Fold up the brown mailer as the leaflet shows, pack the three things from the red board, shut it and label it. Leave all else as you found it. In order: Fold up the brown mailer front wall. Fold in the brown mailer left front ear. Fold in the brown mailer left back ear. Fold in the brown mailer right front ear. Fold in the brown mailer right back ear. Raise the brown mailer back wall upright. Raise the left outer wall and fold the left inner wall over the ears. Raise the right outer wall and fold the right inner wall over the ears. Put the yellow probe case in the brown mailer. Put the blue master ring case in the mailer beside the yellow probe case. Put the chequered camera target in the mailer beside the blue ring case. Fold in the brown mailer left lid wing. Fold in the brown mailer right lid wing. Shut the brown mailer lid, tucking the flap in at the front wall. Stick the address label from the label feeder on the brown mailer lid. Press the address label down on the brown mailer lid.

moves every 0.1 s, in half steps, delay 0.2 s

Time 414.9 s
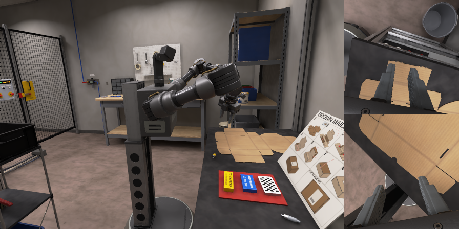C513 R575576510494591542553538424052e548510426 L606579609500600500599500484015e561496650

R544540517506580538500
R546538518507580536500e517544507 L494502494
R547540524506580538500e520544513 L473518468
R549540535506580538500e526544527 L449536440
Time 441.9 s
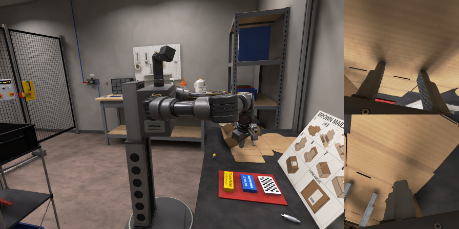C513 R590607485507592538415525454000e545535413 L609615508490581442599500483051e587557602

R510504452484468494500
R512506450484468494500
R513506451482466495500
R512508453482466495500e506478513
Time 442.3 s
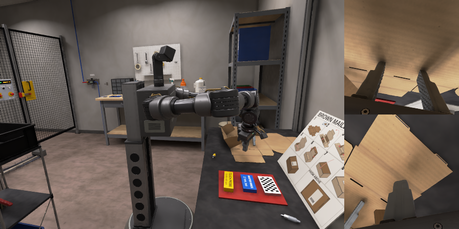C513 R591608476503596527430521432000e546531415 L609615508490581442599500483051e587558602

R513508456483466496500e502472511
R512512457483466496500e503466517
R511518462483466496500e507472519
R512524464485466497500
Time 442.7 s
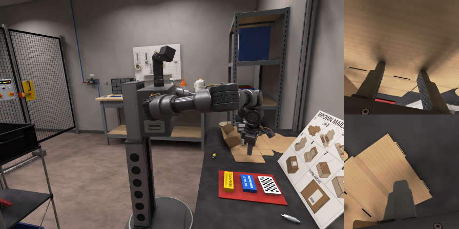C513 R593609466501599516450514414000e547526417 L609615508490581442599500483051e587558602

R513530470484466499500
R511534476486468500500
R507524486490480501500
hold
